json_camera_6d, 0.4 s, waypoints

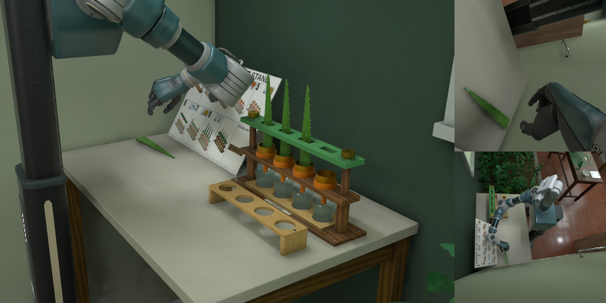R -212 -125 1646, -41 54 74, -82 14 -56, 22, tips 15 21 124, 15 73 125, 6 44 74, -10 40 66, -21 39 60. Base. Camera 595, 1 -94 -35
{"arm": {"position": [-0.212, -0.125, 1.646], "rotation": [0.405, 0.830, -0.384, -0.817, 0.141, -0.559], "gripper": 0.022, "thumb": [0.015, 0.021, 0.124], "index": [0.015, 0.073, 0.125], "middle": [0.006, 0.044, 0.074], "ring": [-0.010, 0.040, 0.066], "little": [-0.021, 0.039, 0.060]}, "base": [0.000, 0.000, 0.000]}

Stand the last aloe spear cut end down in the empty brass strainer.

{"arm": {"position": [-0.229, -0.047, 1.692], "rotation": [0.451, 0.834, -0.317, -0.782, 0.198, -0.591], "gripper": 0.022, "thumb": [0.014, 0.021, 0.124], "index": [0.015, 0.072, 0.125], "middle": [0.006, 0.044, 0.074], "ring": [-0.010, 0.041, 0.066], "little": [-0.021, 0.039, 0.059]}, "base": [0.000, 0.000, 0.000]}
